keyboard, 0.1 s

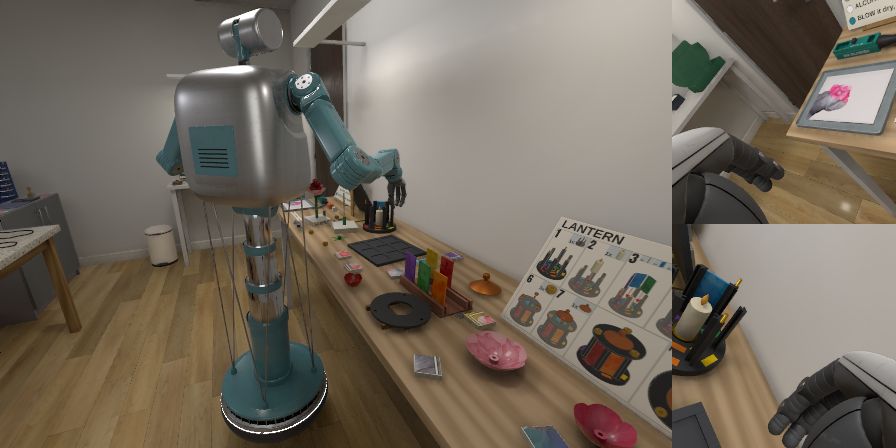R 230 310 1188, 1 100 5, 60 -4 80, 30, tips 15 24 124, 21 69 125, 4 69 126. L -496 256 1630, 0 100 0, -16 0 -99, 96, tips 15 12 123, 21 -106 124, 4 -106 125. Base. Camera 499, -1 31 95, 100 3 0

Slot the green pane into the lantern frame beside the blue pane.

R> d1 r1 s28 e2
